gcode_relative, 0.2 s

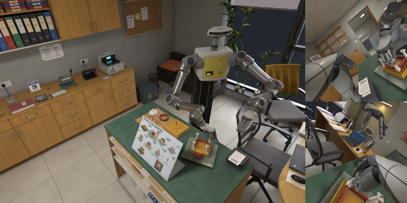R 645 -177 116, 1 7 -100, 43 90 7, 3, tips 18 47 130, 26 66 134, 5 65 130, -11 43 71. L 697 30 232, 28 -31 -91, -62 67 -42, 104, tips 9 10 133, 25 -112 135, 6 -113 135, -11 -113 131. Base. Camera 1665 -641 1183, -83 3 -56, 7 100 -5

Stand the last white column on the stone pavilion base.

T1 G91 G1 X0.3 Y-0.1 Z-1.8 A0.0 B-0.4 C-0.5 S0.0
